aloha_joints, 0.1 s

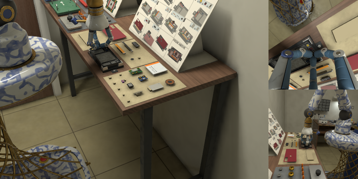R joints -26 30 -13 128 16 24 -30, 404 86 826, 0 0 -100, 87 49 0, 7, tips 0 -11 133, 10 6 133, -10 6 133. Torso joints 526. Base. Camera 36 -980 1436, 36 72 -60, 89 -45 -2
[-0.453, 0.524, -0.234, 2.231, 0.283, 0.417, -0.527, 0.05, 0.000, -0.011, 0.133, 0.010, 0.006, 0.133, -0.010, 0.006, 0.133, 0.526, 0.000, 0.000, 0.000]

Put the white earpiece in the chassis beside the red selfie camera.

[-0.454, 0.523, -0.235, 2.231, 0.282, 0.418, -0.527, 0.08, 0.000, -0.014, 0.133, 0.013, 0.007, 0.133, -0.013, 0.007, 0.133, 0.526, 0.000, 0.000, 0.000]
